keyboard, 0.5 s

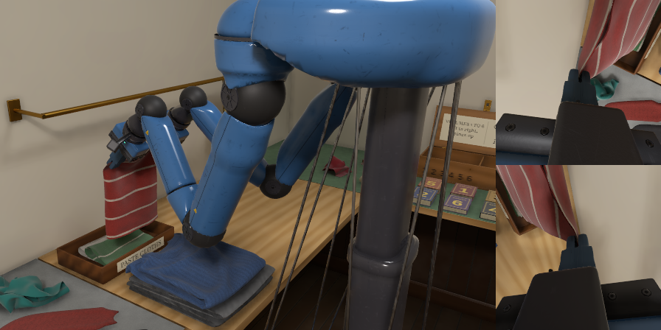R -270 424 1345, -56 74 36, -63 -67 39, 3. L -357 424 1207, -56 74 36, 63 67 -39, 3. Base. Camera 769, 1 33 94, 100 -2 0

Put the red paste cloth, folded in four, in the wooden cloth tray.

R> x3 L> x3 B 7 11 2.1
